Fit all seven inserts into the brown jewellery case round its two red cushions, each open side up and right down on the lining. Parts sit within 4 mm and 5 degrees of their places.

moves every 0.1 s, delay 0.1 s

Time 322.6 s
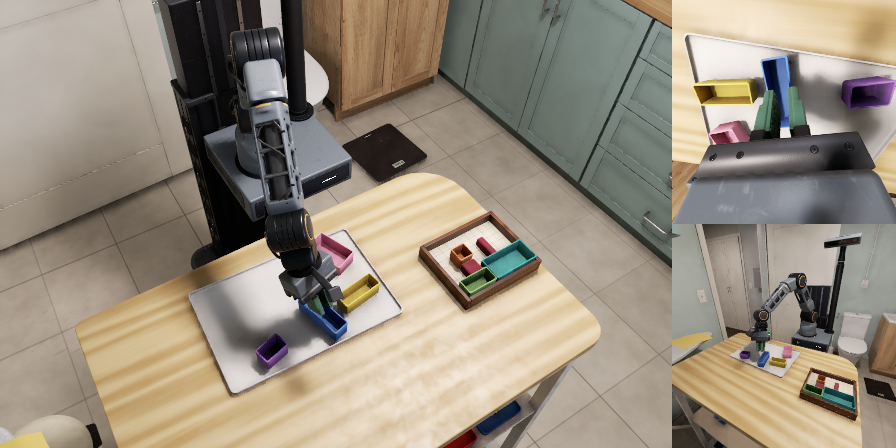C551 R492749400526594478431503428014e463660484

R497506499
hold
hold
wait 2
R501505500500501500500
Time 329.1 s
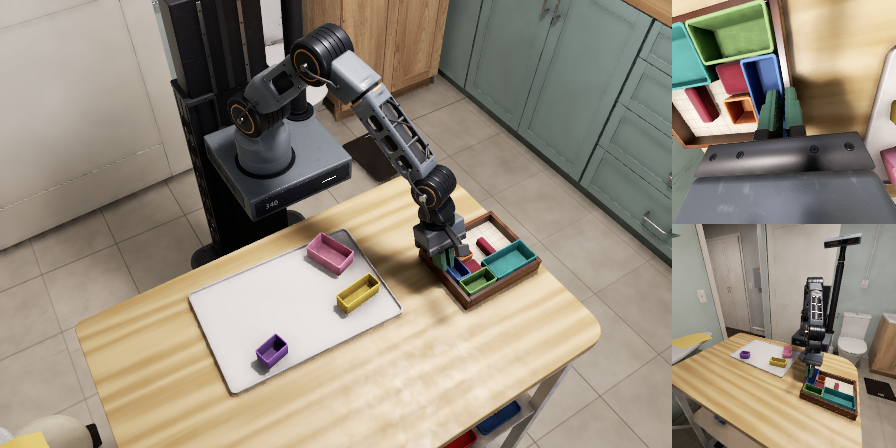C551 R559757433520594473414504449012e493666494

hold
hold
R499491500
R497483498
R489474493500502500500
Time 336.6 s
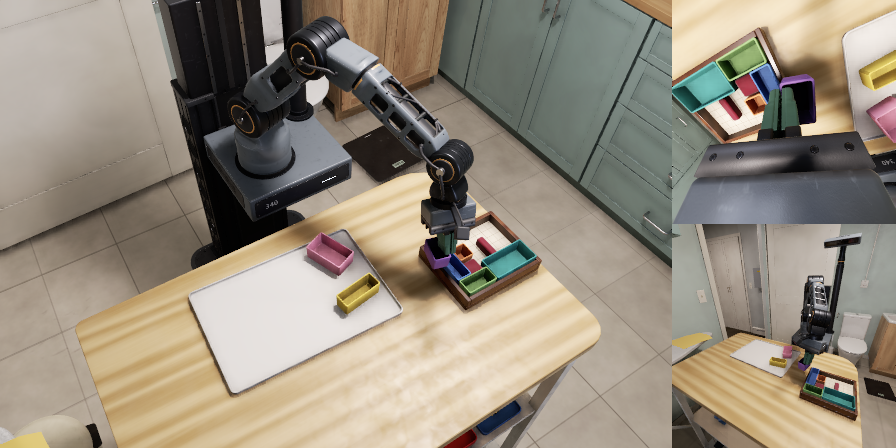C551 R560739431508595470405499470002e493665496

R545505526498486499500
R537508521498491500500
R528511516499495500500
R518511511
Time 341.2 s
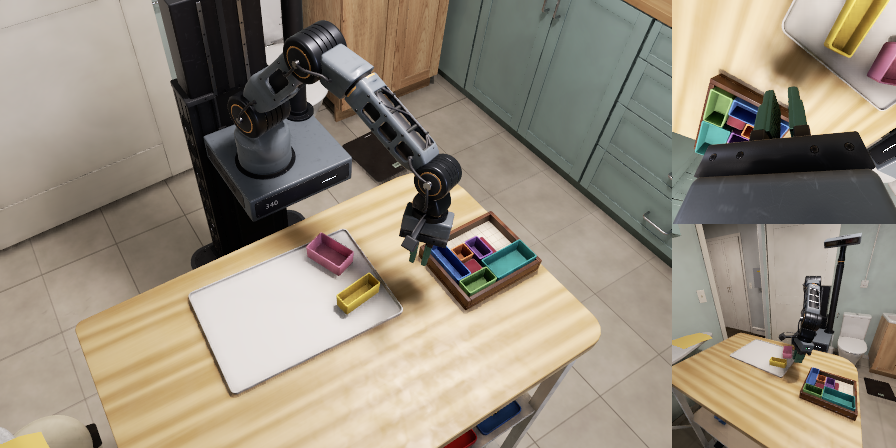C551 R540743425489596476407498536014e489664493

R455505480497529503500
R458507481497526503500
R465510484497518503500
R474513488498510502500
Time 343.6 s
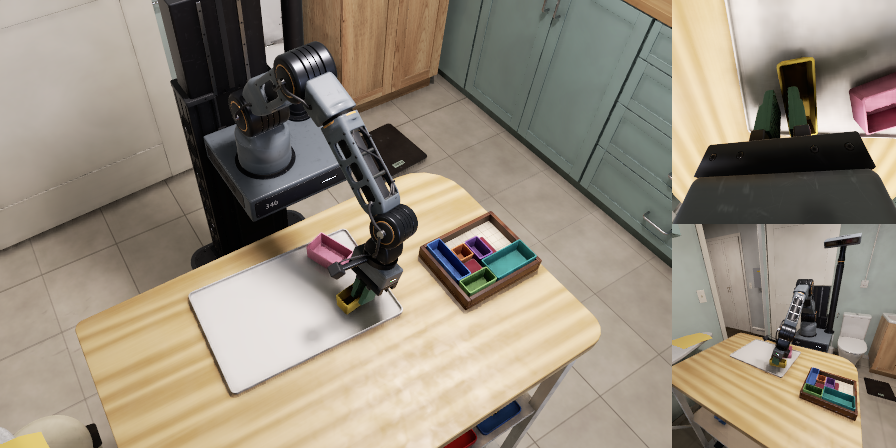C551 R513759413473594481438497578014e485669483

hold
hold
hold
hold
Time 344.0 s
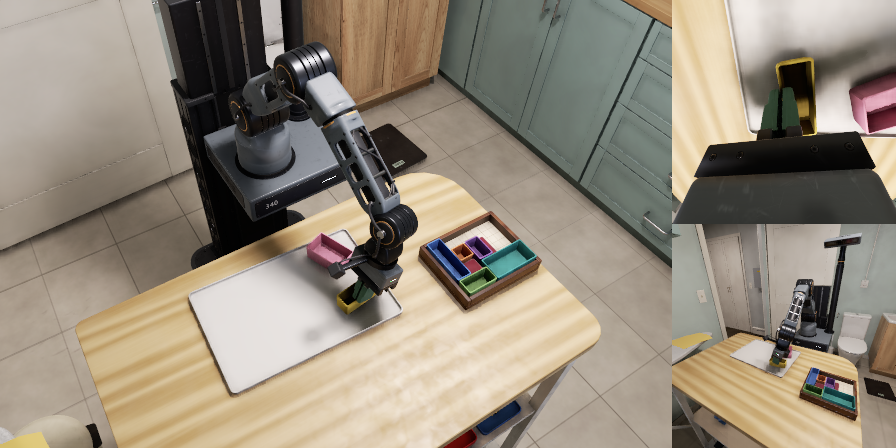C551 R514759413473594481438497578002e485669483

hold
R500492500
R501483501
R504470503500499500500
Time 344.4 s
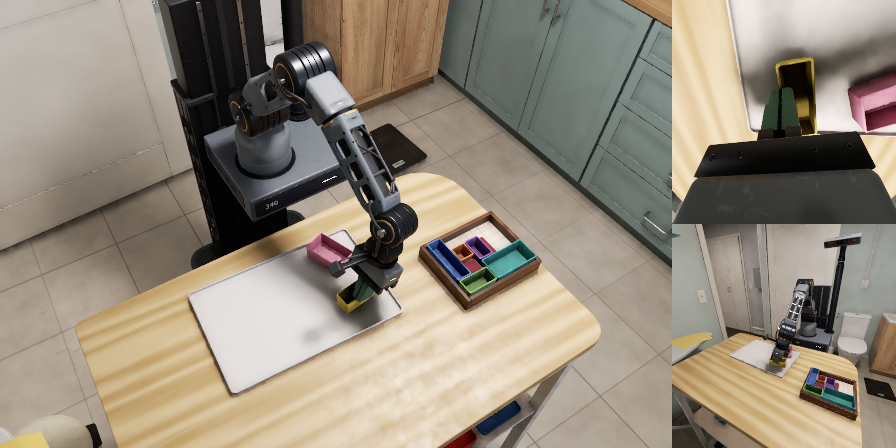C551 R514757413473594481438497578002e485668483

R507463506501497500500
R513466510505488500500
R518476514509478500500
R519485514510472499500
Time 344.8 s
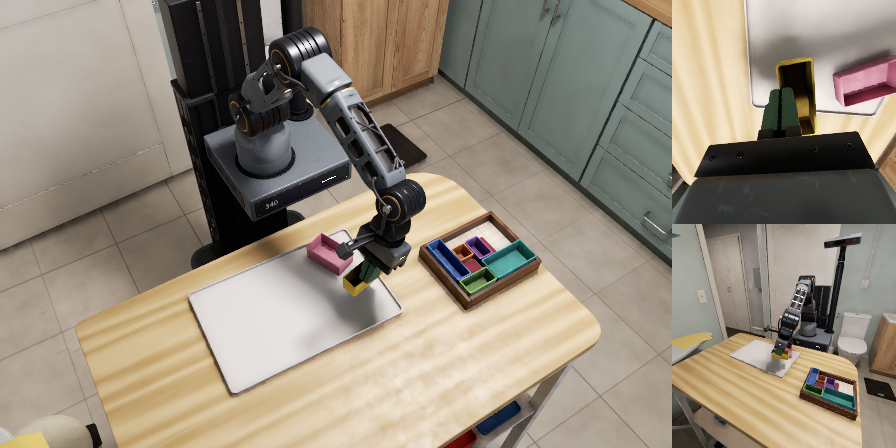C551 R517744417475595482429494570002e483664488

R518490514510470498500
R517494514510470498500
R518496514509470498500
R518498514508470498500
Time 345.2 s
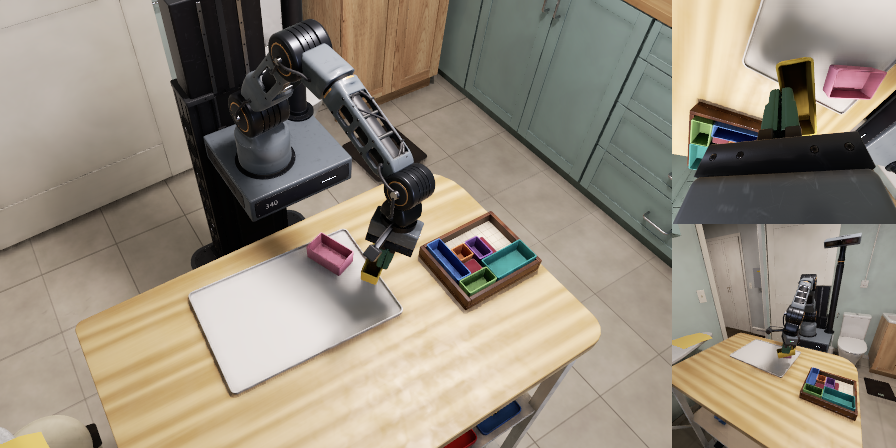C551 R525740423483598487406488532002e483662491

R518498514508469497500
R518499514507469497500
R519500514506470496500
R518500514506470496500
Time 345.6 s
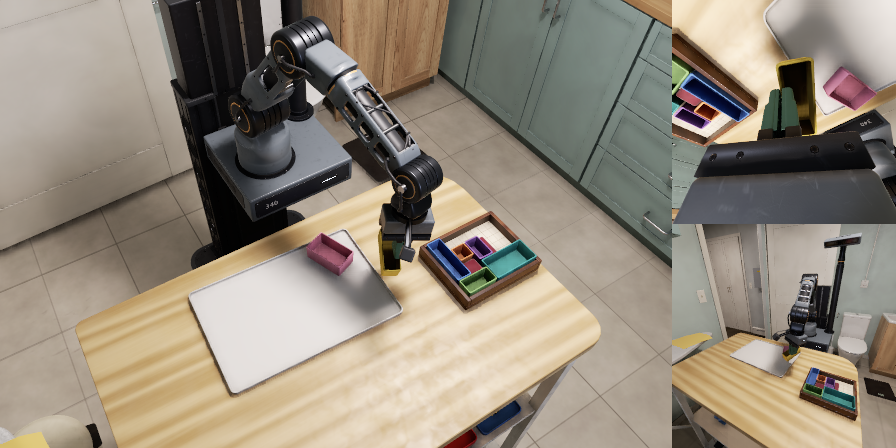C551 R533739429492599492401491487002e484662493

R518500514505469495500
R518500515504469495500
R518500515503469495500
R518499514503469494500
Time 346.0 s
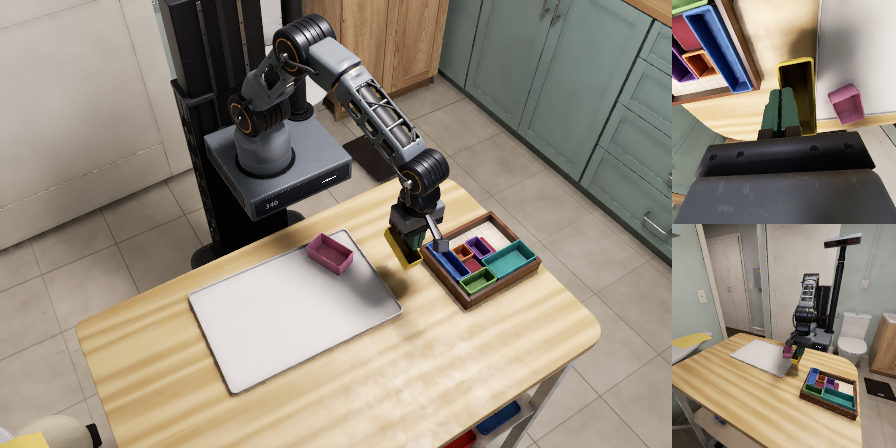C551 R541739435501600497416499446002e485661494

R518499514503469494500
R518500514502469494500
R518501514501470493500
R518501514500470492500
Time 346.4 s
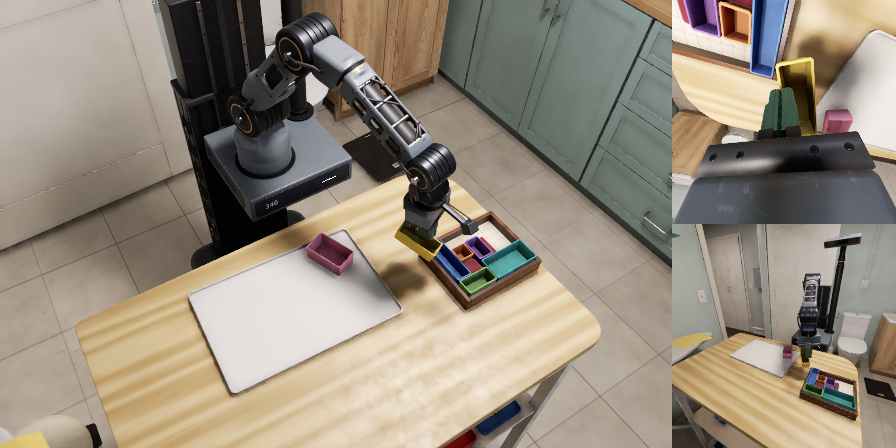C551 R548739441509600503449507414002e486661495

R518500514499470492500
R518500514499470492500
R518501514498470492500
R518501514497470491500
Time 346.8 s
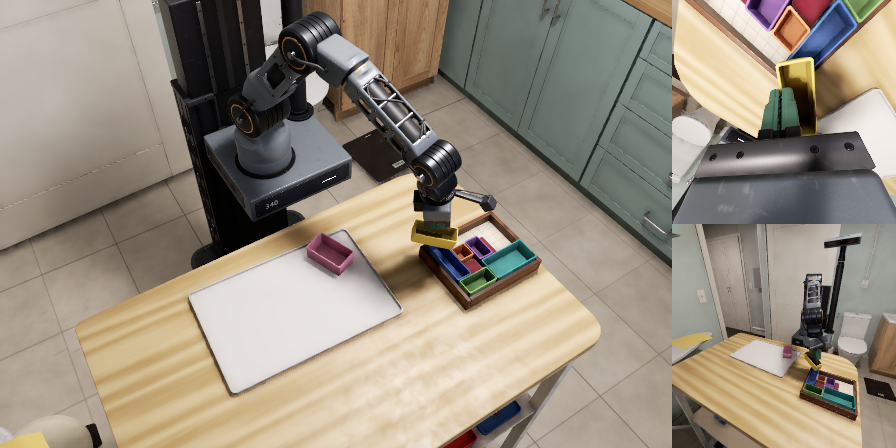C551 R556740447518598508491510401002e488662496

R518502515497470491500
R517503514497471491500
R518504513496474491500
R518506514497479493500
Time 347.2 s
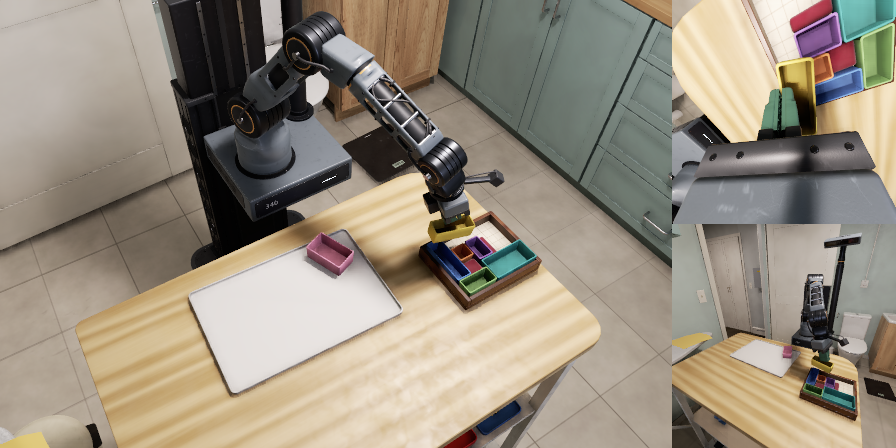C551 R564741453526596513534503406002e489662497

R517509514497485495500
R512510510498492497500
R506509506
R502505502
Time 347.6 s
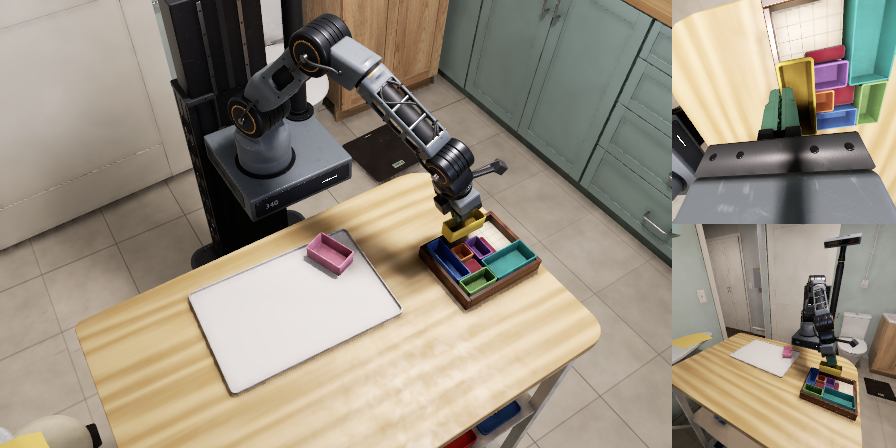C551 R570744458530594514550497414002e492664498

hold
R500500500
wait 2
R500504499500499500500
R499508499
R499510499
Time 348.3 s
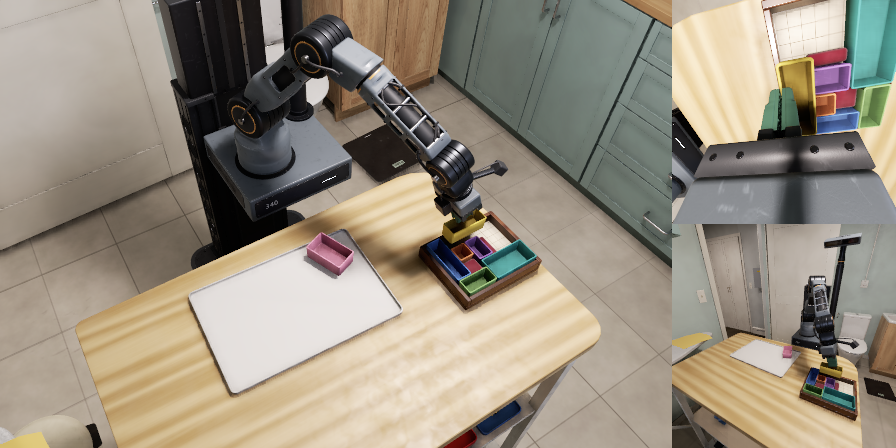C551 R570746458530594514551497414002e493664497

R499510499
R500511500
R500513500
R500514500
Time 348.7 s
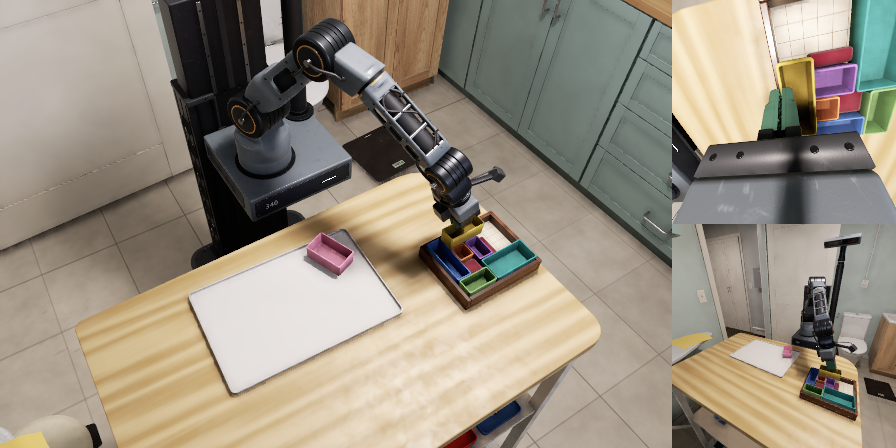C551 R570750457530594515551497414002e494666496

R499514500
R500512500
R500509500
hold
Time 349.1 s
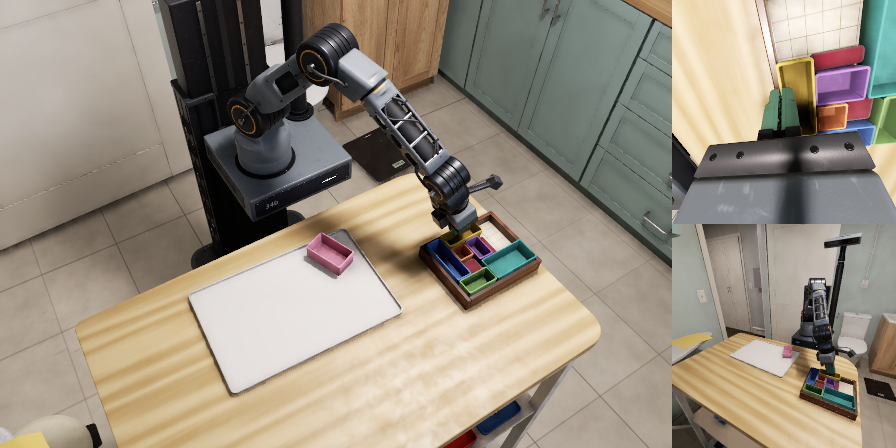C551 R570756457530594515551497414002e496668495

hold
hold
R500500500500500500512
hold
hold
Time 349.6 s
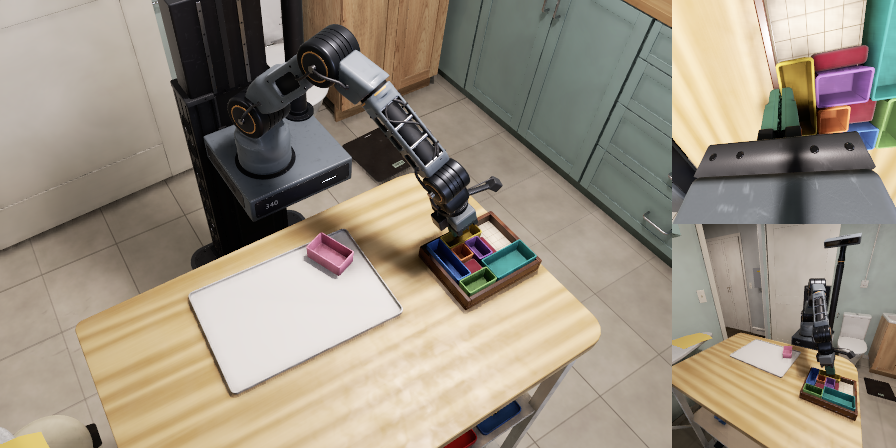C551 R570757458530594514551497414002e496668495

hold
hold
hold
R500493500
R497484499
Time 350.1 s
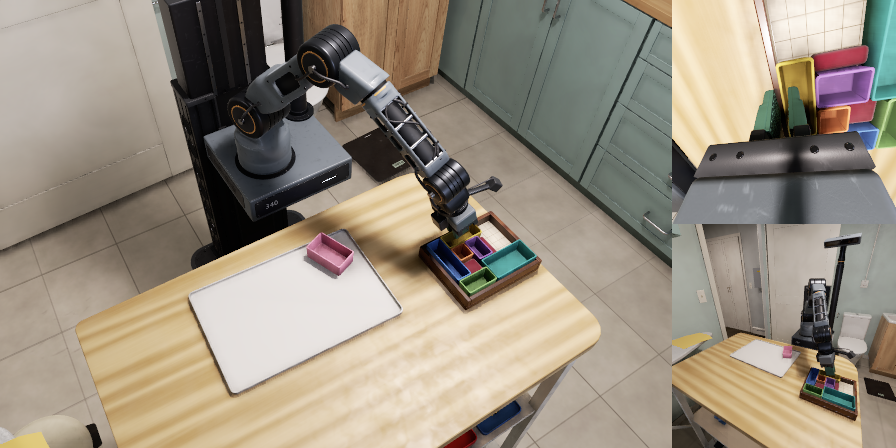C551 R570757458530594514551497414014e496668495

R488475498500503500500
R476472497500507501500
R462475495500516503500
R452483494500525504500
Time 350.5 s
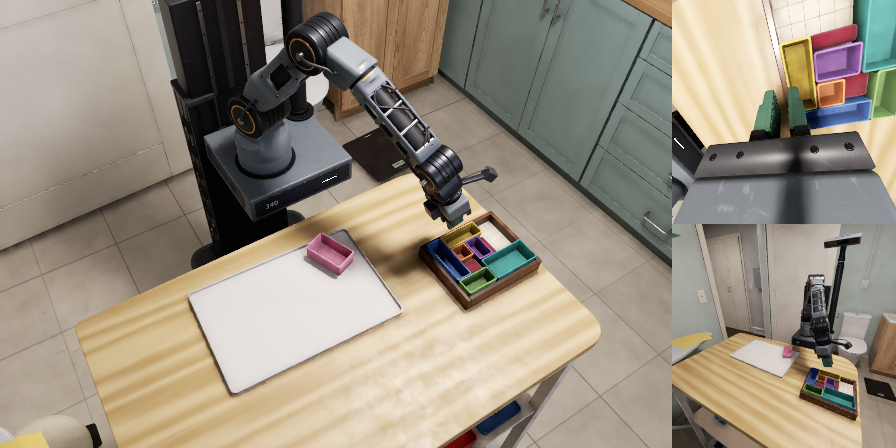C551 R563747457530595512545497411014e491663498

R446491493500530504500
R444496493500531503500
R444499492500532503500
R444500492499532502500
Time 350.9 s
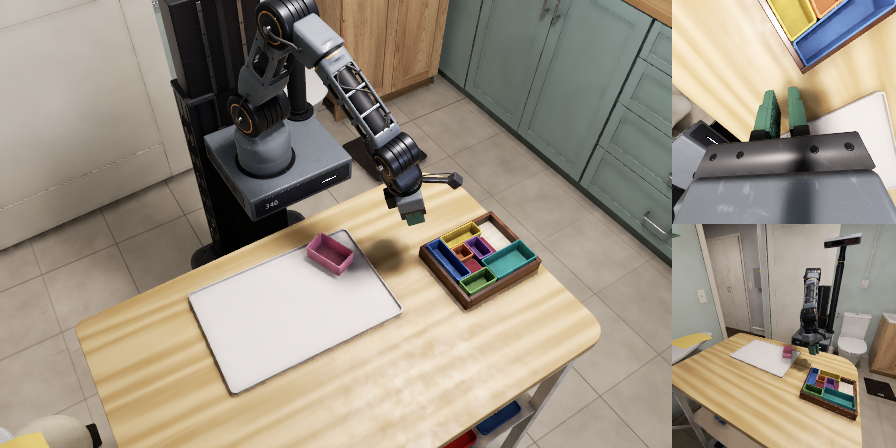C551 R541743454528596500504499400014e476654505

R444502492499531501500
R444504493499531499500
R447506493499530498500
R452508493499527498500
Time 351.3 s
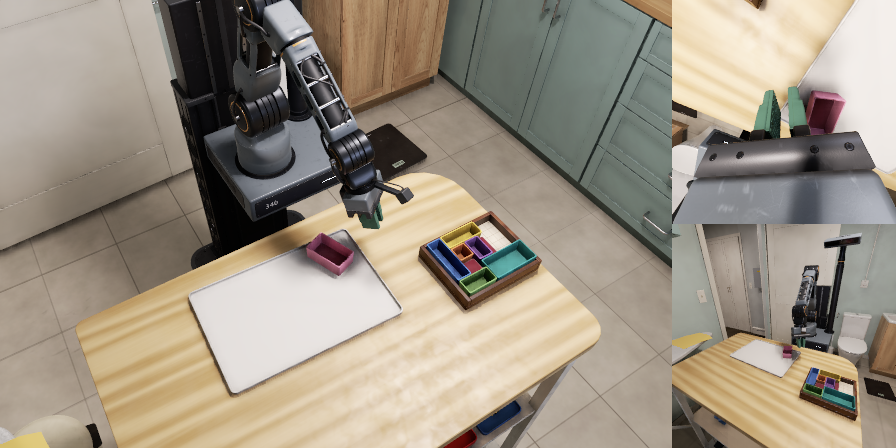C551 R518744451526596486460498409014e464649513

R461511494499519499500
R470514496499511499500
R482514498499505500500
R491511499
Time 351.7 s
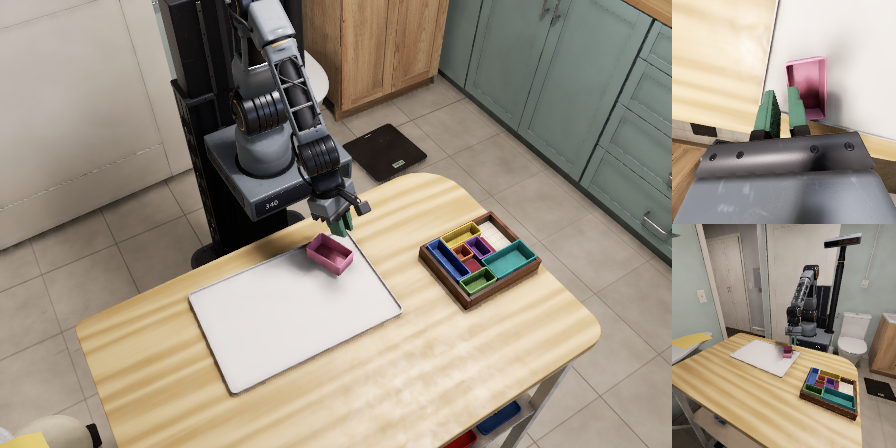C551 R503749449525595479439498421014e459648517

R497506499
hold
hold
hold
hold
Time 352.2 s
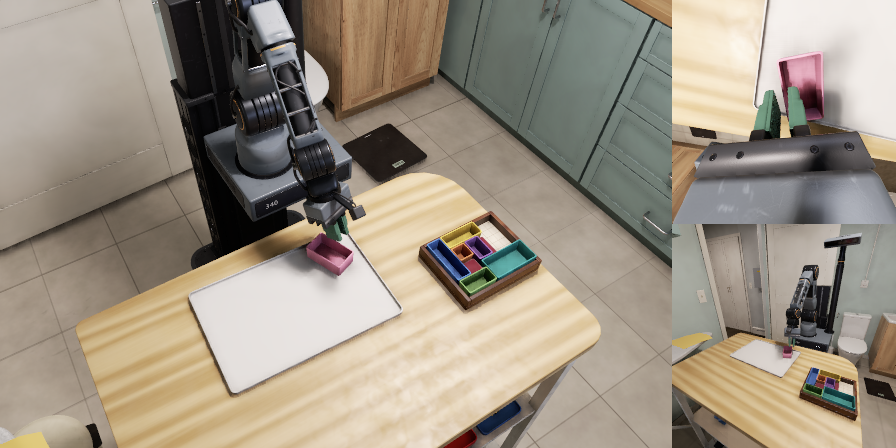C551 R501751448524595479439498421014e460648516

R501505501
R501511501
R501516501
R500516500
R500514500
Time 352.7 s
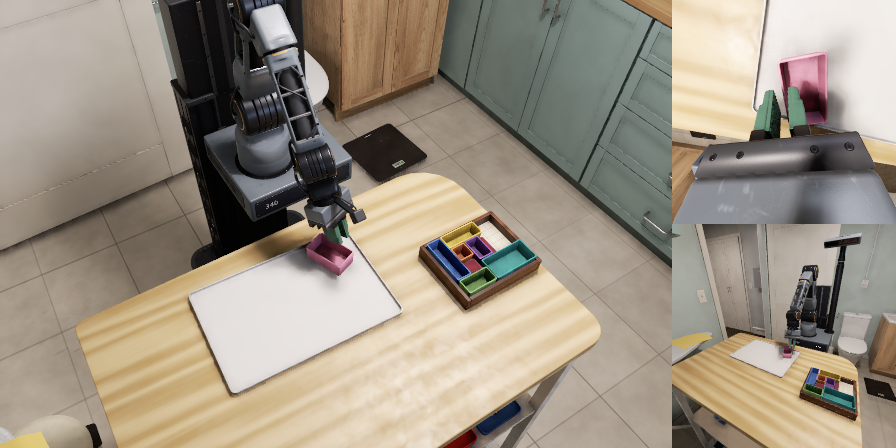C551 R502755449524595479439498421014e461649513

R500509500
R500505500
R500501500
hold
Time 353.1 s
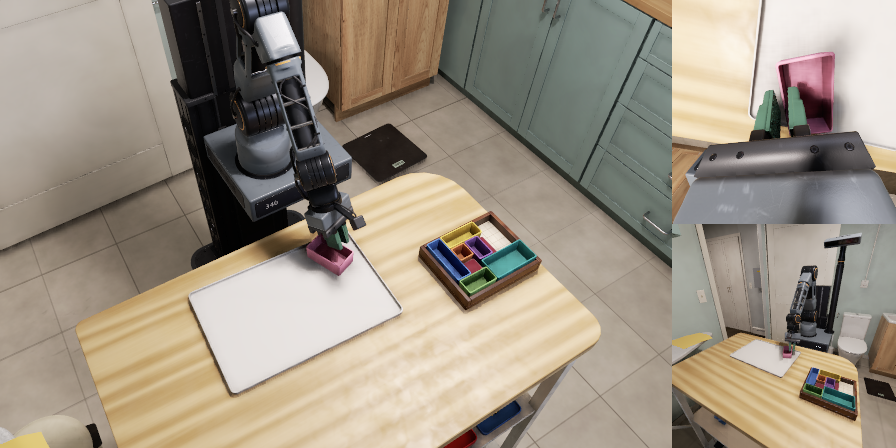C551 R502759449524595479439498421014e463649510

hold
R500500500500500500486
hold
hold
hold
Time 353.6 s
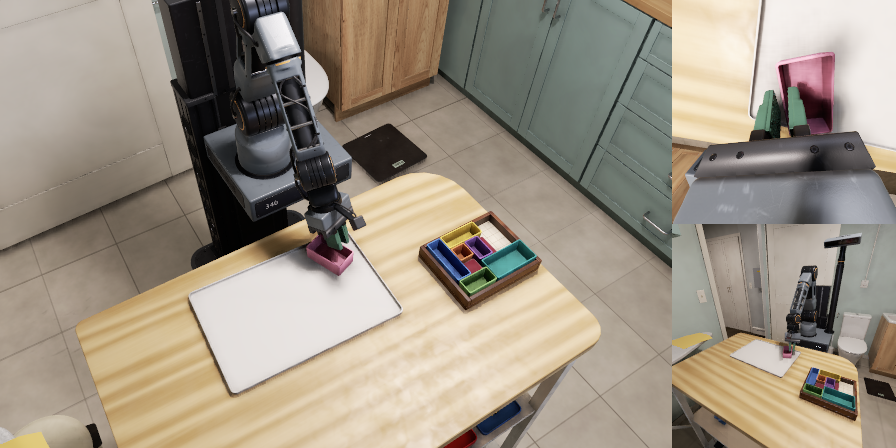C551 R502759449524595479439498421012e463649510

hold
hold
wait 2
R500493500
R501484500
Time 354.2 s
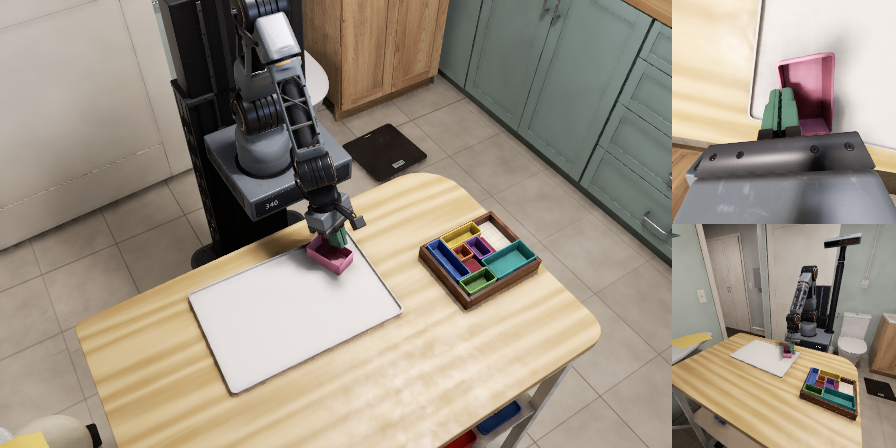C551 R502759449524595479439498421002e463649510

R504471500
R509464501
R523464502501502500500
R537469504501503500500
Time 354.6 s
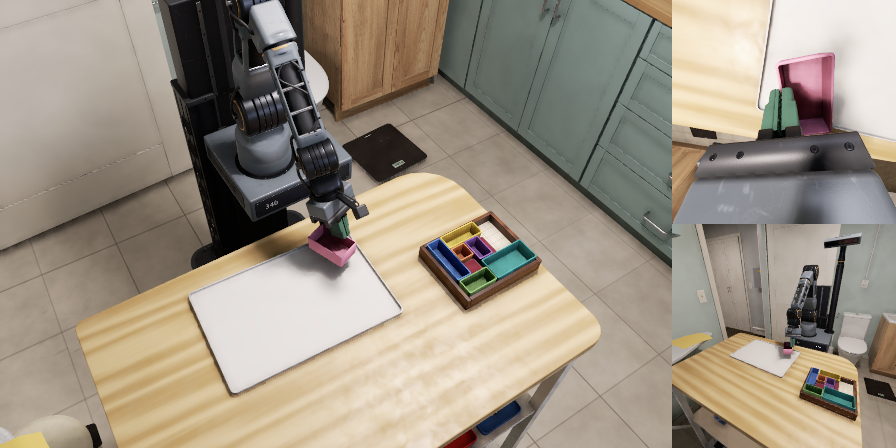C551 R504749449524595479439498421002e459648517

R548480505500505500500
R551489505500506500500
R553496505501507500500
R554499505501507500500
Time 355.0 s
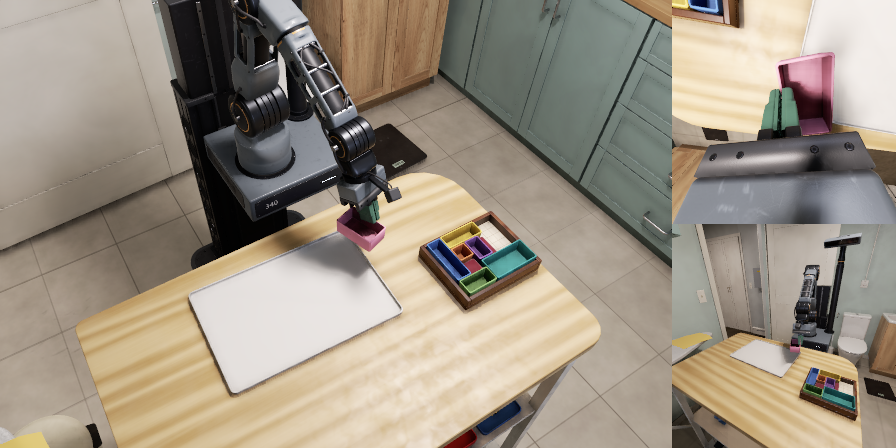C551 R521739451522595477433497426002e463648517

R555501506500507500500
R555501506500506499500
R554500506500506499500
R554500506500507499500
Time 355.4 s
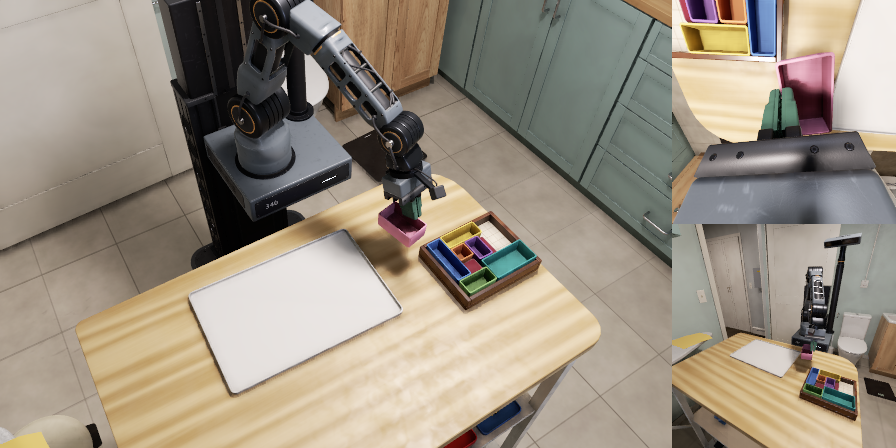C551 R544739453519595476426498432002e475652511

R554500506500507500500
R555501506500507500500
R554501505499506499500
R554503505499506499500
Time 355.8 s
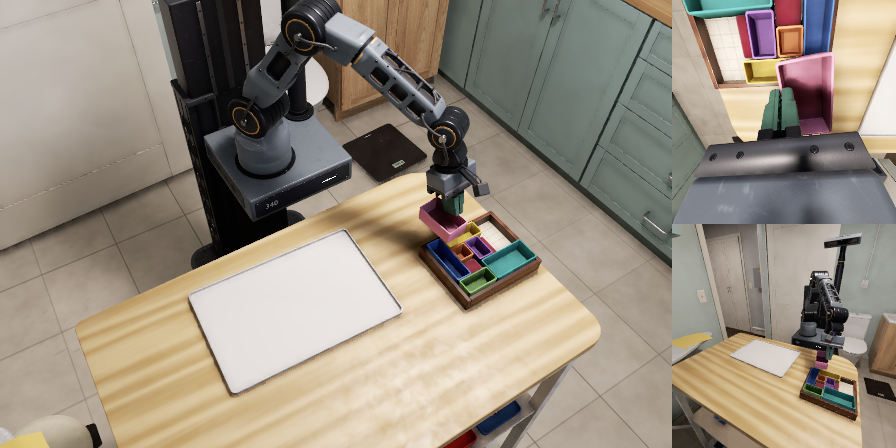C551 R567739456516595474420498440002e490659507

R551504505500506499500
R547506505500505499500
R538509504500503499500
R529511503
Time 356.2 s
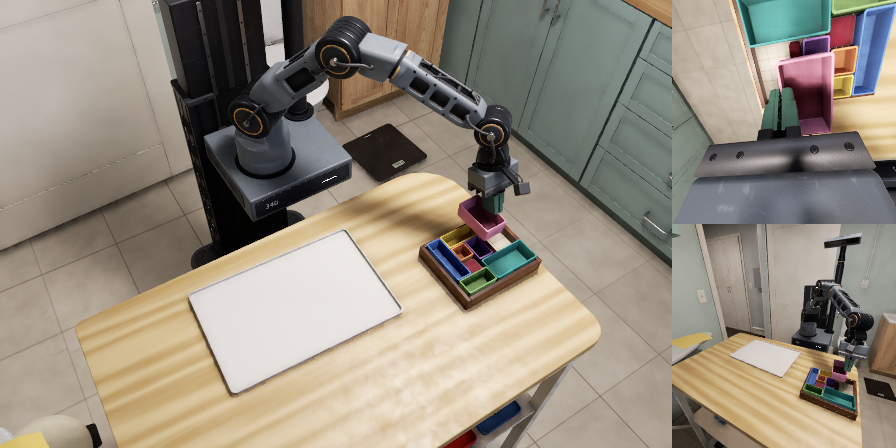C551 R588741458515595472415498448002e506671505

R518511501500500500500
R509509501
R503505500
hold
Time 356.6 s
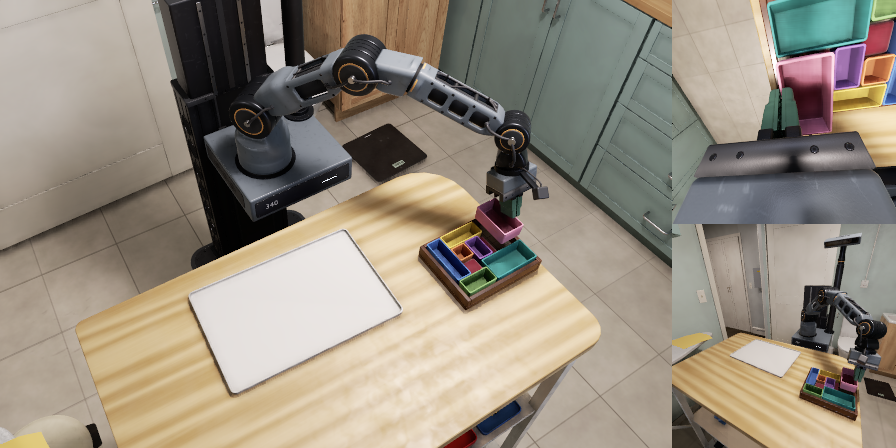C551 R597745459514595472414498449002e513679504

hold
hold
hold
R500505501499501499500
R500510501
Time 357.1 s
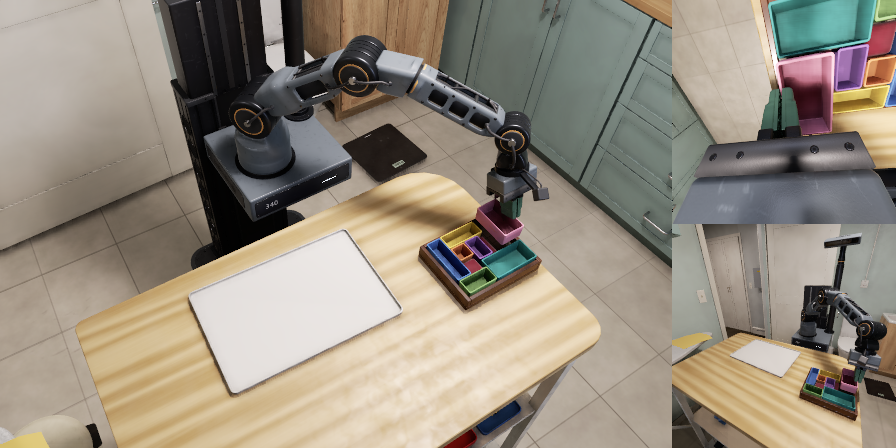C551 R597746459515595472414498449002e513680504

R499513501
R500513500
R500515500
R500517500
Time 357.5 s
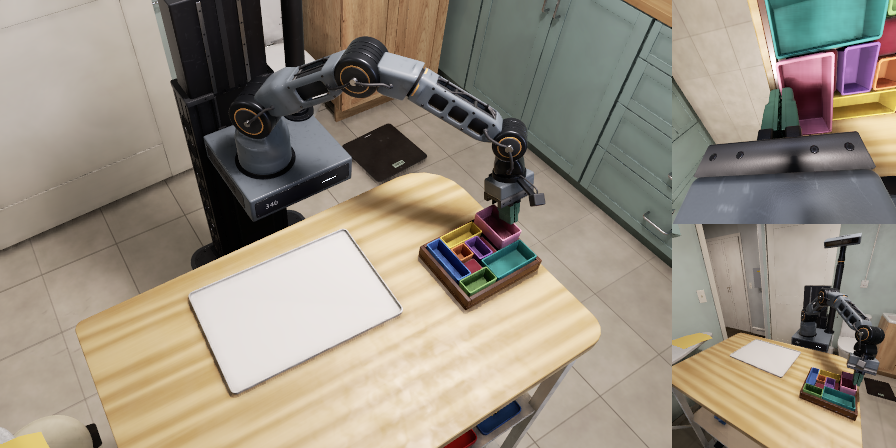C551 R597751459515595471414498449002e514680504

R499515500
R499511500
R500506500
hold
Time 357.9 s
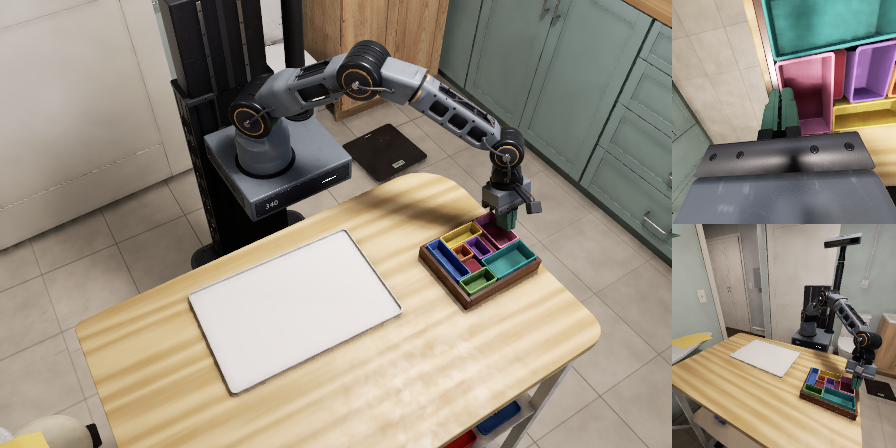C551 R597757459515595471414498449002e515682503

hold
R500500500500500499512
hold
hold
R500500500
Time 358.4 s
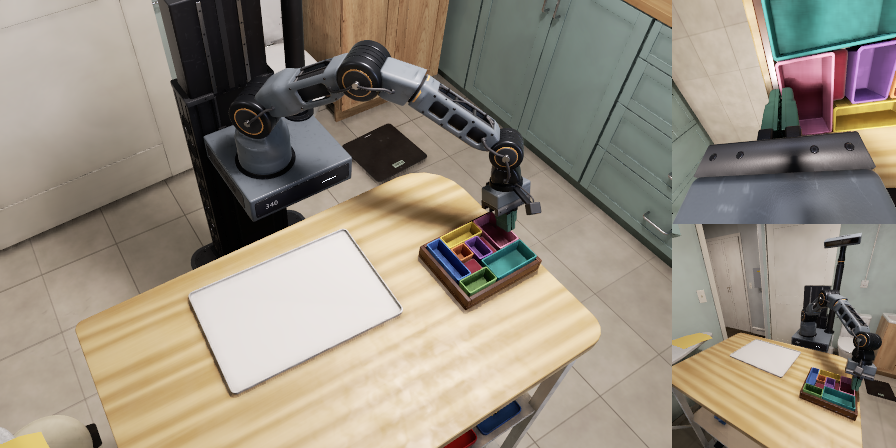C551 R597757459516595471414499449004e515682503

hold
hold
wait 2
R500494500500500500540
R500486500500500500540
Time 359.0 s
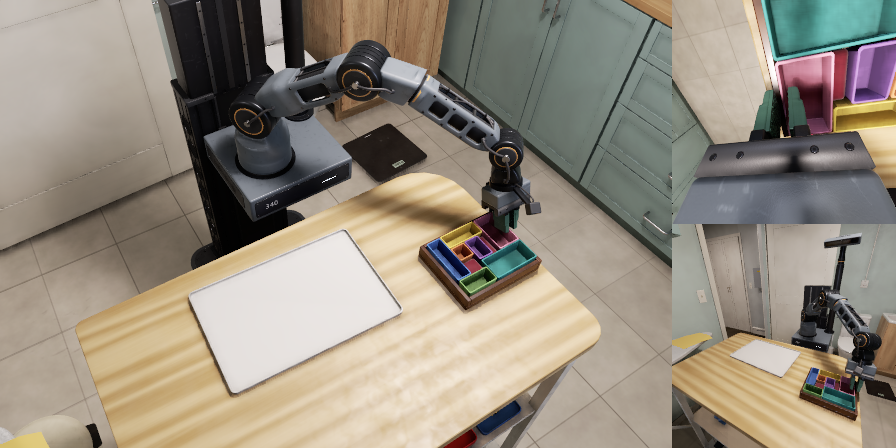C551 R597757459516595471414499449014e515682503

R499476500500500500540
R497469501500500501540
R491462504500500500540
R484460508500500500540
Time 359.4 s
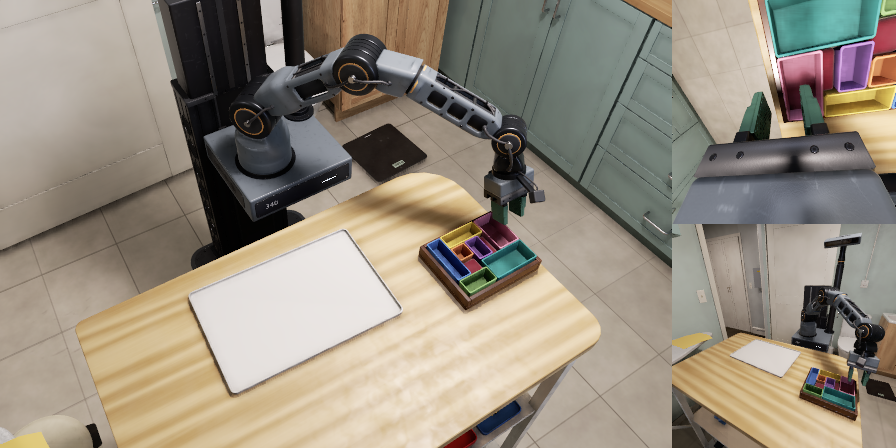C551 R596746460515595471414498449042e513679504

R476466511500500500540
R474474512500500500538
R476482511
R480487509
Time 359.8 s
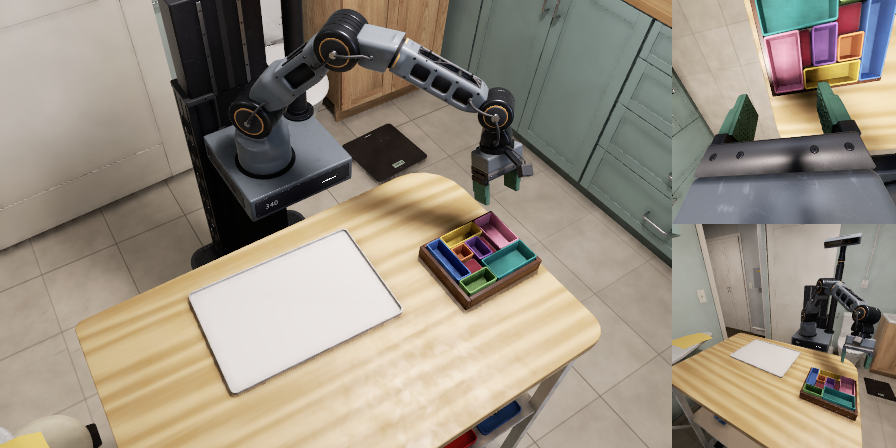C551 R587733464516594471414499449078e503668508

R485492506
R490494504
hold
hold
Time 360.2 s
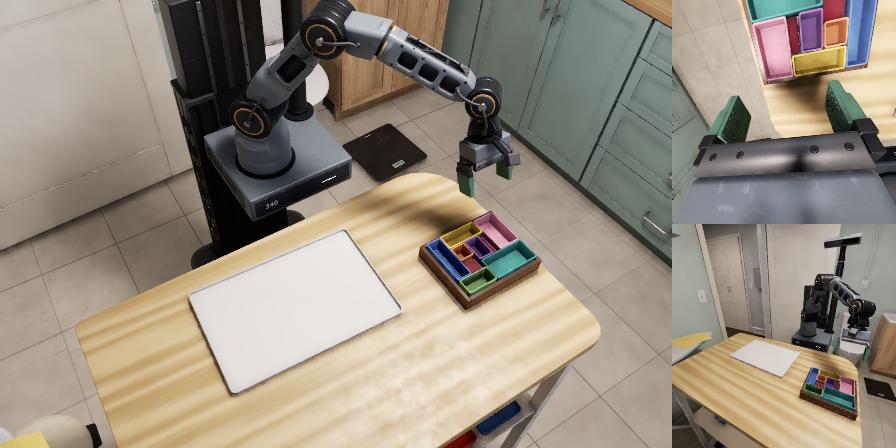C551 R581729466516594471414499449094e497662511

hold
hold
hold
hold
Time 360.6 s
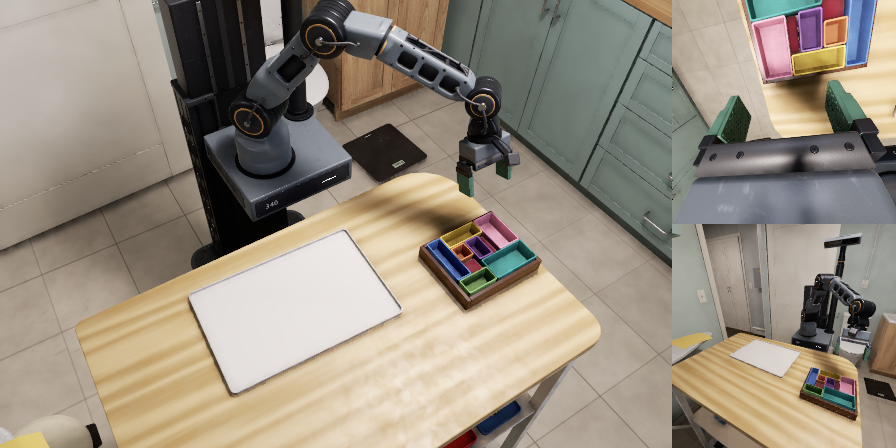C551 R581730466516594471414499449094e497662511

hold
hold
hold
hold
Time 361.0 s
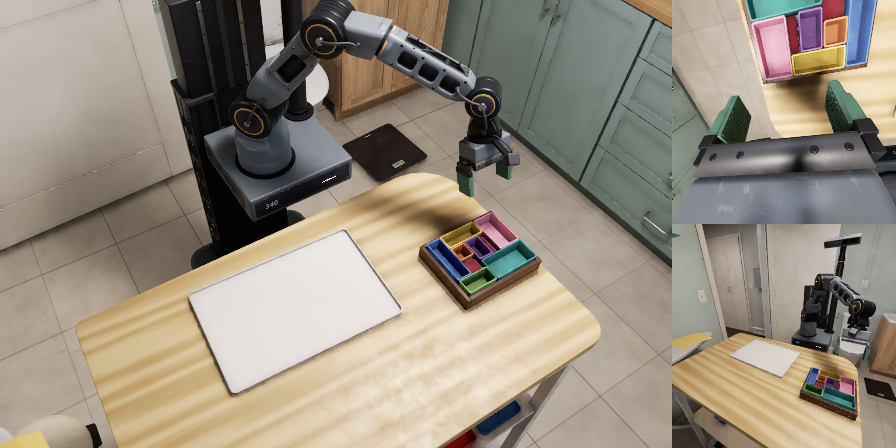C551 R581730466516594471414499449094e497662511

done
